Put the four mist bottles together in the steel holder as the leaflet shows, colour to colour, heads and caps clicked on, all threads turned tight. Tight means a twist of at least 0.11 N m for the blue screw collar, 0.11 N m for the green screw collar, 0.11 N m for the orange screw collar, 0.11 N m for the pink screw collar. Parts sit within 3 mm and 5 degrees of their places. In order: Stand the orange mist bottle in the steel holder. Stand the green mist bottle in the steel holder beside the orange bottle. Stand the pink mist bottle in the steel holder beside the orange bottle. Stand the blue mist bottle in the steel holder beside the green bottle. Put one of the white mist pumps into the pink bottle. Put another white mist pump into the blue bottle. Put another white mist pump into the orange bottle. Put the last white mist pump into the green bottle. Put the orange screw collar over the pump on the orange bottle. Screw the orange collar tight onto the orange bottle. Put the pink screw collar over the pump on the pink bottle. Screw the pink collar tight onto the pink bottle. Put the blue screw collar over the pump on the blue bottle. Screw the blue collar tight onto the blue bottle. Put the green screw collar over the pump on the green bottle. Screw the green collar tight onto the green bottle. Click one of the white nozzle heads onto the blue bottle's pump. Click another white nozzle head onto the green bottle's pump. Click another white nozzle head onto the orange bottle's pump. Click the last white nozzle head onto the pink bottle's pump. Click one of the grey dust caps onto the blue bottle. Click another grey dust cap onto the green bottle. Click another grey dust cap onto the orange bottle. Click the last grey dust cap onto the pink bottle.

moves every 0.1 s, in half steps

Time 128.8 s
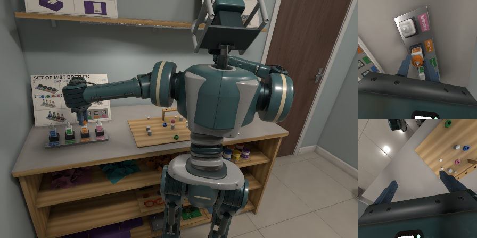C526 R558605541499600500401499516110e627563513 L385643504500600499496499400034e414576436

L500500500500386500500e503508495
L500500500500412500500
L500500500500454500500
hold
hold
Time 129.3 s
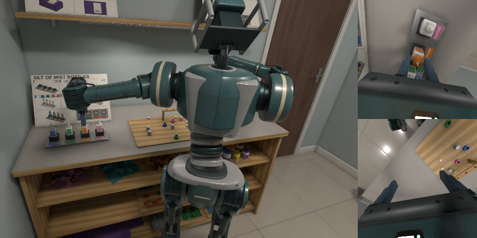C526 R558605541499600500401499517110e627563513 L385643504500600499545499411034e414577436

L500500500500500500480
hold
hold
hold
L500500500500526500500
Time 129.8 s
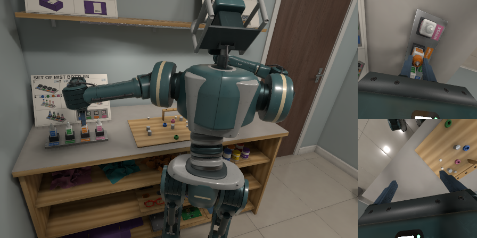C526 R558605541499600500401499517110e627563513 L385643504500600499543499410025e414577436

L500502500500570500500
L500502500500602500500e500498500
L500502500500614500500
L500502500500614500500
L500502500500614500500e499498502
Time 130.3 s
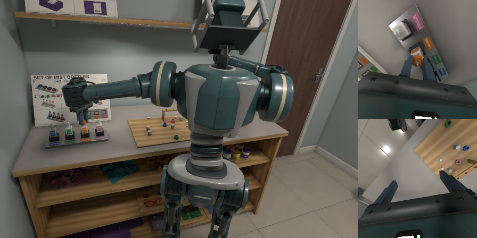C526 R558605541499600500401499516110e627563513 L385643504500600500453500411025e414575436

L500502500500614500500
L500502500500614500500
L500502500500616500500e499494502
L500502500500616500500
L500502500500616500500e499498502
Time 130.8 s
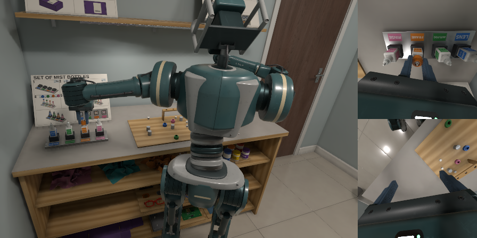C526 R558605541499600500401499516110e627563513 L385644504500600500400500495025e414574436

L500502500500614500500
L500502500500616500500
L500502500500616500500e500498500
L500502500500616500500
L500502500500614500500
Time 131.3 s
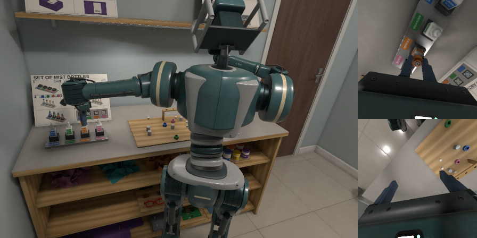C526 R558605541499600500401499517110e627563513 L385644504500600500446500584025e414573436

L500502500500614500500e500498500
L500502500500614500500
L500502500500616500500
L500502500500616500500e500498500
L500502500500614500500
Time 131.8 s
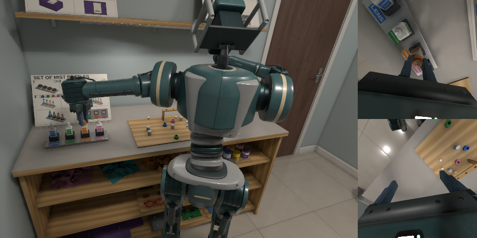C526 R558605541499600500401499516110e627563513 L385644504500600500545501589025e413572436

L500504500500616500500
L500502500500590500500e500502500
L500502500500546500500
hold
hold
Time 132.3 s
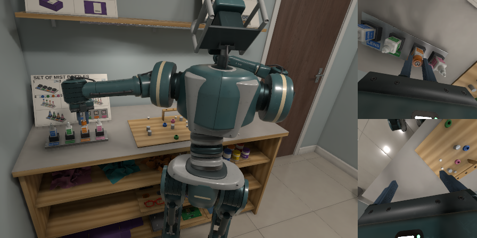C526 R558605541499600500401499516110e627563513 L385644504500600500583501555025e413572436

hold
L500502500500500500510
L500502500500500500509
hold
hold
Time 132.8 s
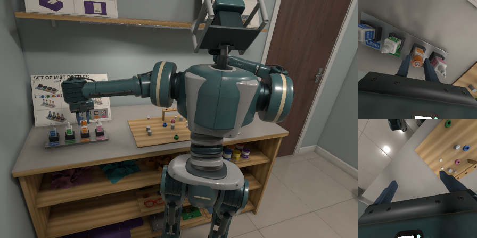C526 R558605541499600500401499517110e627563513 L385644504499600500583501555034e413572436

L501500502500474500500
L499498502500430500500
L498498501500398500500
L500498500500388500500e501506498
L502500499500386500500
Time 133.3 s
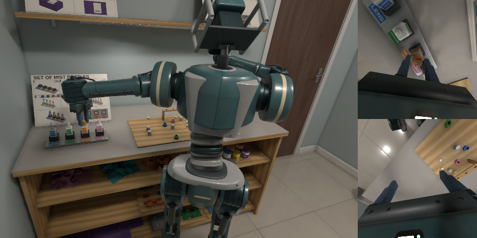C526 R558605541499600500401499516110e627563513 L385644504500600500525500597034e413572437

L500500500500386500500
L499500498500384500500e500506500
L500500500500386500500
L500502500500386500500
L500500500500386500500e501506498
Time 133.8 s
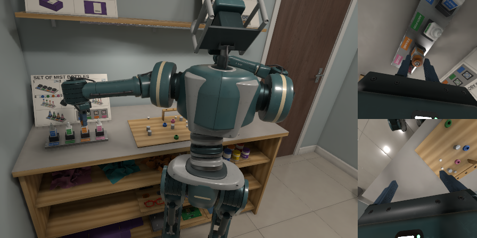C526 R558605541499600500401499517110e627563513 L385644504500600500428500570034e414573436

L500500500500386500500
L500500500500386500500
L500500500500386500500e501506498
L500500500500386500500
L500500500500384500500e501508502
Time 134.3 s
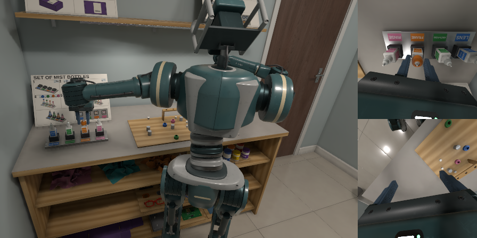C526 R558605541499600500401499516110e627563513 L385644504500600500403499474034e414574436

L500500500500386500500
L500500500500384500500e501506498
L500500500500386500500
L500500500500386500500e501510502
L500500500500388500500
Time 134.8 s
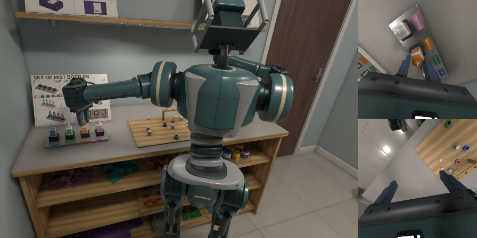C526 R558605541499600500401499517110e627563513 L385644504500600499474499403034e414576436

L500500500500386500500
L500500500500386500500e501506498
L500500500500386500500
L500500500500386500500e502512499
L500500500500386500500
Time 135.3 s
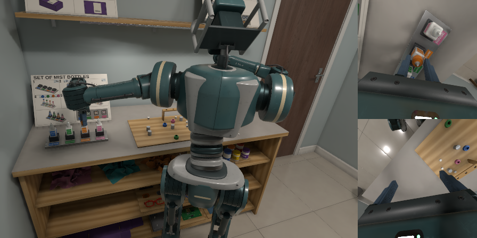C526 R558605541499600500401499517110e627563513 L385644504500600499570499428034e414577436

L500500500500386500500e502510499
L500500500501410502500
L500500500501454502500
hold
hold
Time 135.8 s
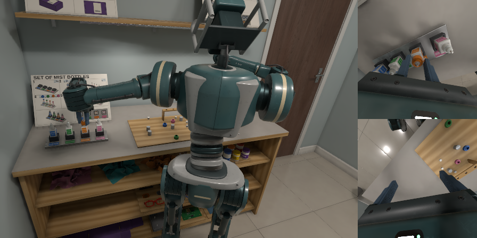C526 R558605541499600500401499516110e627563513 L385644504499600499596500472034e415579436

L500500500500500500479
L500500500500508500500
L500500500499546498500
L500502500499586498500e500500500
L500502500500608500500
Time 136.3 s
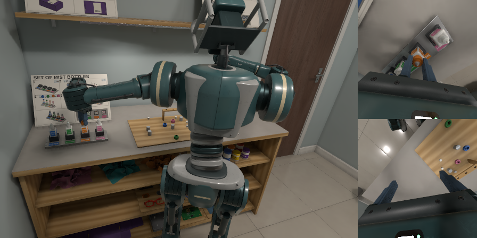C526 R558605541499600500401499516110e627563513 L385644504500600499577500436025e414578436

L500502500500612500500
L500502500500614500500e499492498
L500502500500608500500
L500500500500486500500
hold
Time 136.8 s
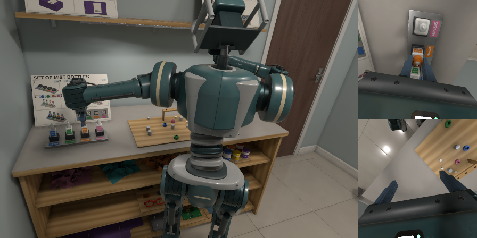C526 R558605541499600500401499517110e627563513 L385644504500600500538500408025e414576436

hold
hold
hold
L500500500500544500500e500500500
L500502500500590500500
L500502500500610500500e499496502
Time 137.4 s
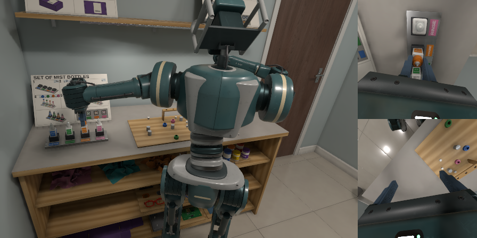C526 R558605541499600500401499516110e627563513 L385644504500600500511500401025e414576436

L500502500500612500500
L500502500498612501500e500498500
L498502501498610501500
L498502501500612500500
L498502501500610500500e499496502
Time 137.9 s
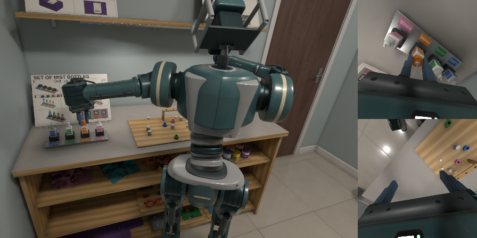C526 R558605541499600500401499516110e627563513 L385644504500600500421500438025e414574436

L500502500500610500500
L500502500500612500500
L500502500500612500500e500498500
L500502500501610502500
L498502501500610500500
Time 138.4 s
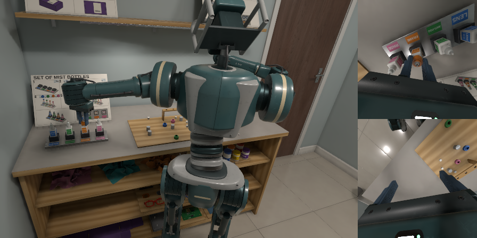C526 R558605541499600500401499516110e627563513 L385644504500600500406500534025e414573436

L498502501500612500500e500498500
L498504501500612500500
L500502500501606502500
L500502500501580502500
L501502502500552500500e501502498
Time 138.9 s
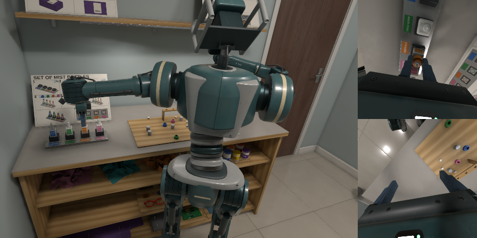C526 R558605541499600500401499516110e627563513 L385644504500600499470500595025e413572437

L499502502500536500500
L500502500502532499500
L500502500502532499500
L500502500500532500500
L501502502500532500500
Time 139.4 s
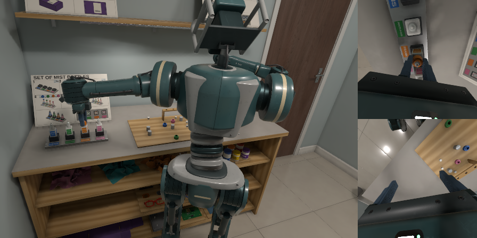C526 R558605541499600500401499516110e627563513 L385644504500600499501501600025e413572437

L501502502500532500500
L501502502502532499500
L500502500502532499500e500506500
L500502500500532500500
L501502502500532500500
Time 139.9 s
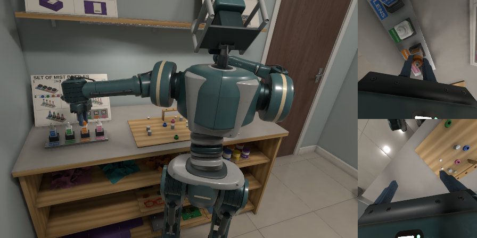C526 R558605541499600500401499517110e627563513 L385645504500600499530501595025e413572437

L501502502500532500500
L500502500502532499500
L500502500502532499500
L500502500500534500500
L501502502500532500500e500502500
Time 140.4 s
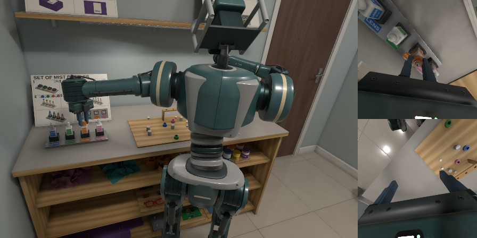C526 R558605541499600500401499517110e627563513 L385645504500600500557501582025e413571437

L501502502500532500500
L500502500500532500500
L500502500502532499500
L500502500502532499500
L500502500500530500500
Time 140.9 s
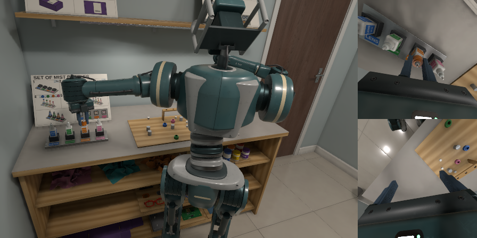C526 R558605541499600500401499517110e627563513 L385645504499600500578500562025e413571437

L501502502500520500500
hold
hold
L500502500499500498510
L500502500499500498509
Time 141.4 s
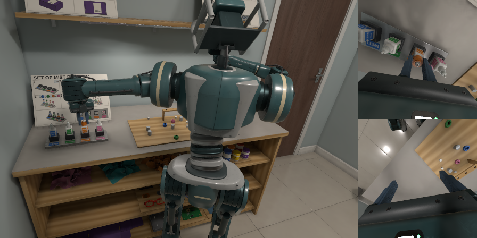C526 R558605541499600500401499516110e627563513 L385645504500600500584501555025e413571437

hold
hold
L500498500500492500500e501508498
L500498500500456500500e501510498
L500498500500416500500
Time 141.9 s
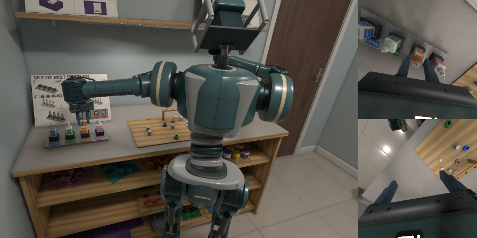C526 R558605541499600500401499516110e627563513 L385645504500600499576500565034e413572437

L500500500500396500500
L500500500501394502500e500504500
L500500500501394502500
L500500500500394500500
L500498500500392500500e500502500
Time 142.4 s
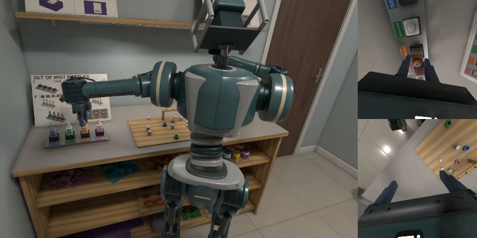C526 R558605541499600500401499516110e627563513 L385645504500600500491500600034e413572437

L500500500500394500500
L500500500500394500500e501506498
L498500501500394500500
L498500501500394500500e501506498
L500500500500392500500
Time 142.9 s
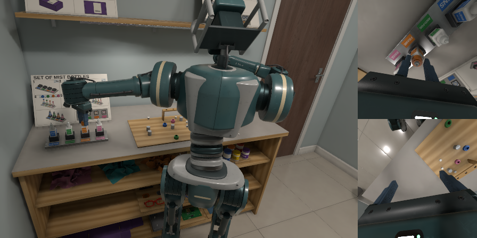C526 R558605541499600500401499517110e627563513 L385644504499600500413500549034e414573436

L500500500500392500500e501506498
L500500500500394500500
L500500500500394500500e501504498
L502500499500394500500
L502500499500394500500e501506498
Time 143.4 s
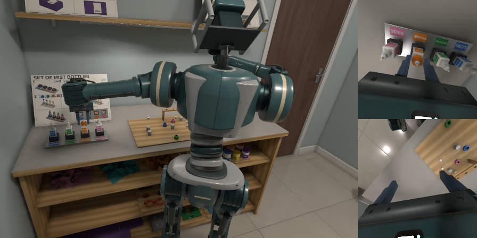C526 R558605541499600500401499516110e627563513 L385644504499600500411499455034e414574436

L500500500500402500500
L500500500500436500500
hold
L500500500
hold
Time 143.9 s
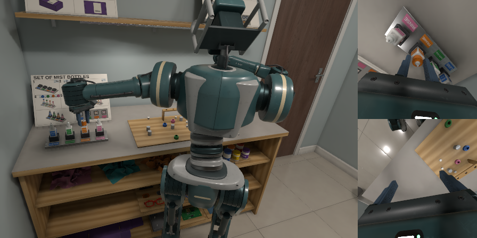C526 R558605541499600500401499516110e627563513 L385644504499600499441499420034e414574436

L500500500500500500480
hold
L500500500500502500500
L500502500499514498500
L500502500499528498500
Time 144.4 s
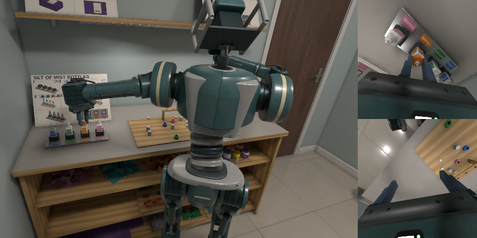C526 R558605541499600500401499516110e627563513 L385644504500600499435499424025e414574436

L500502500500534500500e501504498
L500500500500536500500
L500500500500536500500
L500502500500536500500
L500502500500534500500
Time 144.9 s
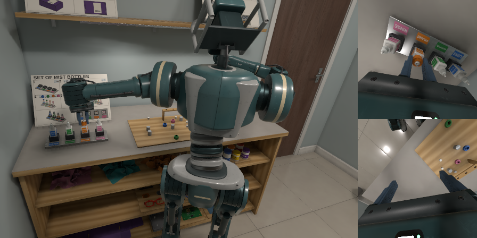C526 R558605541499600500401499516110e627563513 L385644504499600499414499449025e414574436

L500502500500534500500
L500502500500534500500
L500502500500536500500e501504498
L500502500500536500500
L500502500500534500500
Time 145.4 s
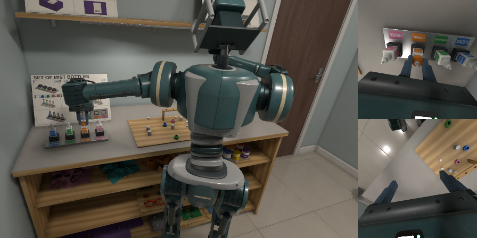C526 R558605541499600500401499516110e627563513 L385645504499600500402499478025e414574436

L500502500500534500500
L500502500500534500500
L500502500499536498500
L500502500500536500500
L500502500500534500500e500502500
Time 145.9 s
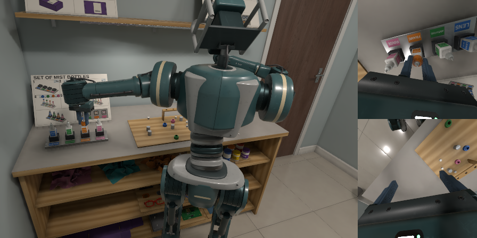C526 R558605541499600500401499516110e627563513 L385645504499600500401499510025e414573436

L500502500500534500500
L498502501500534500500
L500502500500536500500
L500502500500536500500
L500502500500536500500e501504498
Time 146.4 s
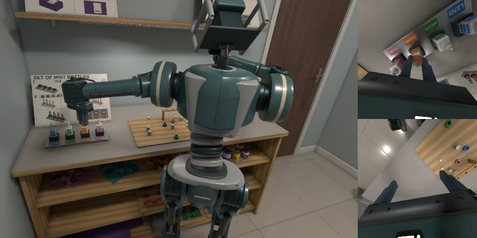C526 R558605541499600500401499517110e627563513 L385645504499600500409500541025e414573436

L500502500500536500500
L500502500500536500500
L498502501500536500500
L498502501500534500500
L500502500500522500500
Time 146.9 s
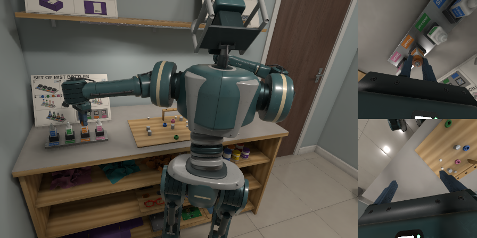C526 R558605541499600500401499516110e627563513 L385645504500600500425500567025e414573436

hold
hold
L500500500500514500500
L500500500500530500500
L500500500500536500500
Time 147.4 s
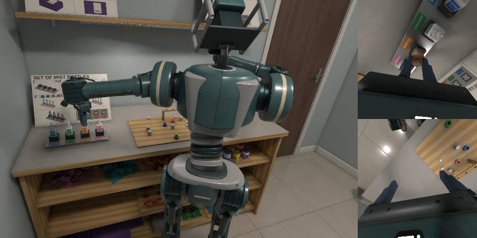C526 R558605541499600500401499516110e627563513 L385645504500600500436500577025e414572436

L500500500500536500500e500502500
L500500500500538500500
L500500500500536500500
L500500500500536500500
L501500502500536500500
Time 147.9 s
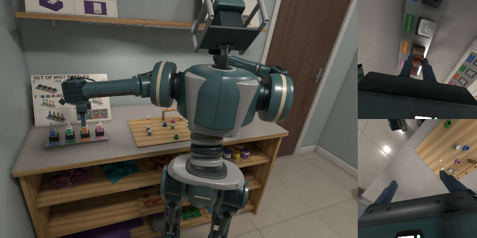C526 R558605541499600500401499517110e627563513 L385645504500600500464500593025e413572436

L500500500500536500500e500502500
L500500500500536500500
L498500501500536500500
L498500501500536500500
L500500500500528500500
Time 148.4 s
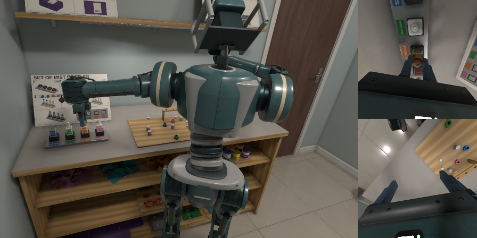C526 R558605541499600500401499516110e627563513 L385645504500600500493500600025e413572437

L501500502500518500500
L500500500500514500500
L500500500500514500500
L500500500500514500500
L500500500500514500500e501506498
